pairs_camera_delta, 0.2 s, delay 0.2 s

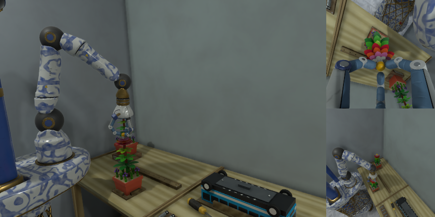R -186 124 1102, -3 96 27, -71 -21 67, 25, tips 0 -20 132, 18 10 133, -18 10 133. Base. Camera 599, -6 -98 -18

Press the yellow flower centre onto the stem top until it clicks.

position x=+0 y=-8 z=-2 rotation rx=-1.0 ry=+0.3 rz=-1.1 grip=-2 thumb thumb_x=+0 thumb_y=+2 thumb_z=+0 index index_x=-2 index_y=-2 index_z=+0 middle middle_x=+2 middle_y=-1 middle_z=+0 | base forward=+0 left=+0 turn_left=+0.0
